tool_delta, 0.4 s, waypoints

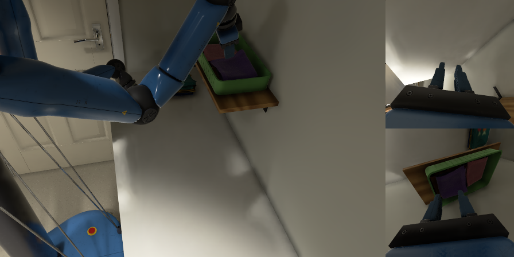R 131 424 787, 24 85 47, -31 -39 87, 40. L -118 799 890, 62 70 -35, 77 -46 44, 26. Base. Camera 1759, 5 70 72, 100 -7 0

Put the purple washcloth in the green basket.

R542490484497491499510 L500500500 B500500500
